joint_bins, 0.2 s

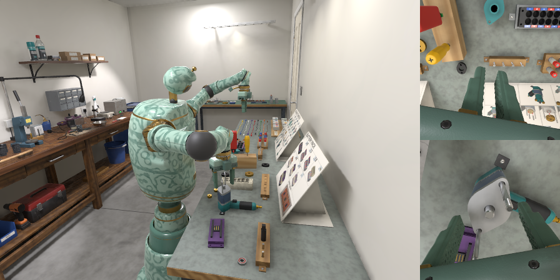R joints 110 50 -108 140 117 -95 -5, 323 -184 117, 1 -1 -100, 84 54 0, 68. L joints 148 71 -116 103 163 -138 68, 404 407 326, 0 0 -100, 30 96 0, 14. Torso joints 324. Base. Camera 419 -1145 613, -15 94 -29, 99 14 -4

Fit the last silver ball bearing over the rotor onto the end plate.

151 133 139 127 165 116 108 150 128 128 128 128 128 128 128 33 128 128 128 128
